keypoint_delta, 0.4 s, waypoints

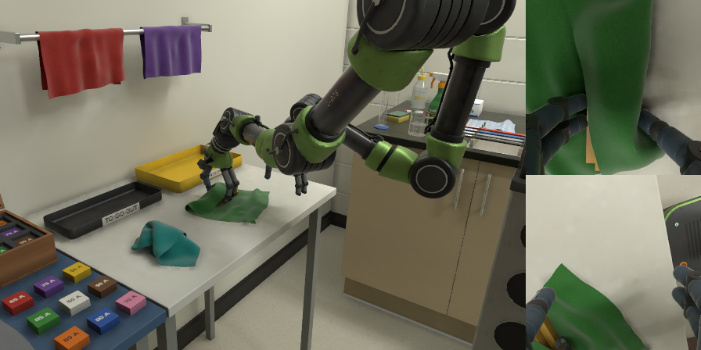R 72 486 1177, -2 100 1, 68 2 -73, 119, tips 0 -68 145, 12 68 147, -12 67 147. L -117 530 1181, 0 100 0, -81 0 59, 46, tips 0 31 145, 12 -33 146, -12 -32 147. Base. Camera 549, 1 37 93, 100 -2 0

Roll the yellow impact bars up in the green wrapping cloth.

R477528498509510492521488487t500497500i500503500m500502500 L500501500512500491488500509t500493499i500506499m500506499 B500500500
